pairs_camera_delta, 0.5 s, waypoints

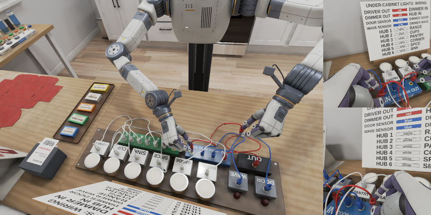R 106 149 659, 74 61 28, -28 67 -69, 2, tips 14 34 124, 17 57 126, 7 45 62, -10 43 56, -22 42 51. L 274 79 586, -45 46 77, 27 -75 61, 2, tips 15 -35 124, 16 -58 126, 7 -45 63, -10 -43 56, -22 -42 51. Base. Camera 1485, -12 -65 -75

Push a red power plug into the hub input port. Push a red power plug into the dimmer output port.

R: position x=+2 y=+2 z=+2 rotation rx=+6.1 ry=+0.5 rz=-1.4 grip=-2 thumb thumb_x=+1 thumb_y=+8 thumb_z=-3 index index_x=+0 index_y=-8 index_z=-2 middle middle_x=+0 middle_y=-1 middle_z=+1 ring ring_x=+0 ring_y=+0 ring_z=+0 little little_x=+0 little_y=+0 little_z=+0 | L: position x=+0 y=+0 z=+0 grip=-2 thumb thumb_x=+1 thumb_y=-7 thumb_z=-2 index index_x=+1 index_y=+9 index_z=-3 middle middle_x=+0 middle_y=+0 middle_z=+0 ring ring_x=+0 ring_y=+1 ring_z=+0 little little_x=+0 little_y=+0 little_z=+0
